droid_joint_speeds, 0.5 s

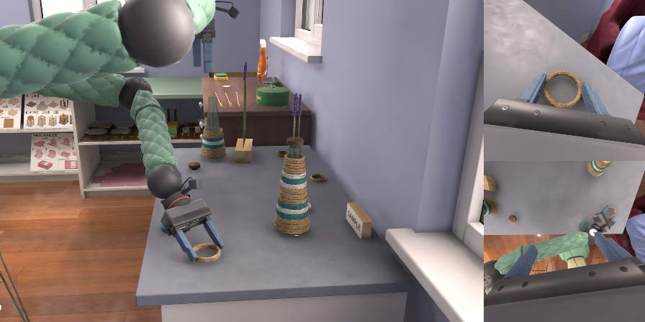R joints 104 28 -85 100 -76 99 -107, 740 -5 413, 0 0 -100, 0 -100 0, 110. L joints 76 17 -105 105 28 -31 -127, 676 -275 21, 32 -75 -57, -92 -39 0, 68. Torso joints 628. Base. Camera 462 -1205 574, 29 90 -33, 95 -31 0

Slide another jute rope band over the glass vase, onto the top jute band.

[0.00, 0.00, 0.00, 0.00, 0.00, 0.00, 0.00, 0.00, 0.10, 0.26, 0.07, 0.22, 0.05, -0.13, 0.06, 0.46, -0.001, 0.000, 0.000, 0.000]
